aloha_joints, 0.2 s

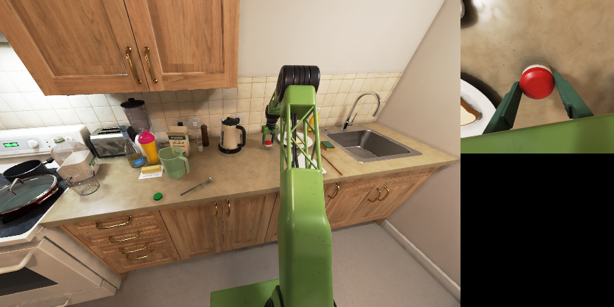R joints 15 47 81 0 53 161, 955 -245 963, 0 0 -100, -7 100 0, 60. Torso joints 628. Base. Head -9 35. Camera 26 182 1566, 81 -12 -58, -15 -99 0
[0.267, 0.817, 1.406, -0.001, 0.919, 2.804, 0.58, 0.628, 0.000, 0.000, 0.000, -0.152, 0.619]

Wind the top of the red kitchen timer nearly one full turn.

[0.267, 0.822, 1.409, -0.001, 0.912, 2.808, 0.47, 0.628, 0.000, 0.000, 0.000, -0.152, 0.619]
